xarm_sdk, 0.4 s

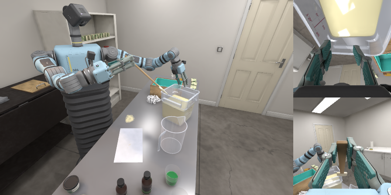R 550 157 546, 0 96 28, 99 3 -11, 20. L 360 632 293, 12 40 -91, -95 -21 -21, 50. Camera 1100 -39 699, -78 40 -49, 45 89 3
right.set_servo_cartesian([550.3, 157.2, 545.7, -22.0, -72.6, -67.3])
right.set_gripper_position(140)
left.set_servo_cartesian([359.7, 631.9, 292.5, -166.9, 20.9, -73.0])
left.set_gripper_position(354)

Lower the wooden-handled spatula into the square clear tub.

right.set_servo_cartesian([550.3, 157.2, 546.0, -21.8, -72.4, -67.5])
right.set_gripper_position(0)
left.set_servo_cartesian([326.2, 625.1, 286.7, -171.8, 3.6, -72.2])
